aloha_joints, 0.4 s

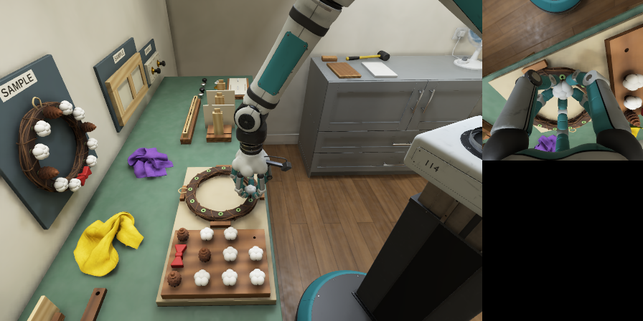R joints 44 45 108 0 27 -34, 417 -341 100, 0 0 -100, 99 -16 0, 29, tips 0 -22 146, 22 -7 146, 13 19 146, -14 19 146, -22 -7 146. Torso joints 864. Base. Camera 657 154 649, -31 -72 -62, -92 40 -1
[0.762, 0.779, 1.892, 0.001, 0.474, -0.598, 0.19, 0.000, -0.022, 0.146, 0.022, -0.007, 0.146, 0.013, 0.019, 0.146, -0.014, 0.019, 0.146, -0.022, -0.007, 0.146, 0.864, 0.000, 0.000, 0.000]

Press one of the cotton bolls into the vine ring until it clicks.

[0.762, 0.867, 1.858, 0.001, 0.421, -0.599, 0.09, 0.000, -0.004, 0.136, -0.001, 0.001, 0.132, -0.001, -0.002, 0.131, 0.000, -0.003, 0.131, 0.002, 0.002, 0.131, 0.864, 0.000, 0.000, 0.000]
